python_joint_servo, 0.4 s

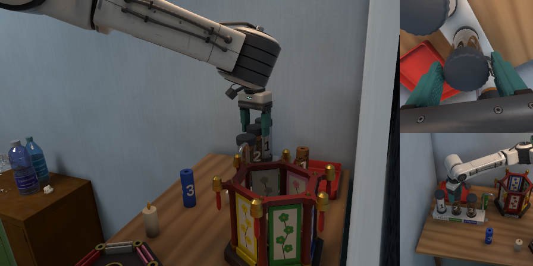R joints -23 65 -92 87 65 -87 54, 593 509 181, 0 0 -100, -84 54 0, 67. Torso joints 594. Base. Camera 701 -395 490, -29 90 -32, 96 28 -9
arm.servo_j([-0.408, 1.131, -1.599, 1.526, 1.134, -1.524, 0.945])
arm.gripper.move(0.067)
torso.move(0.594)
base.move(0.000, 0.000, 0.000)

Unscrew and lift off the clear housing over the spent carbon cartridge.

arm.servo_j([-0.422, 1.029, -1.473, 1.515, 1.025, -1.623, 1.764])
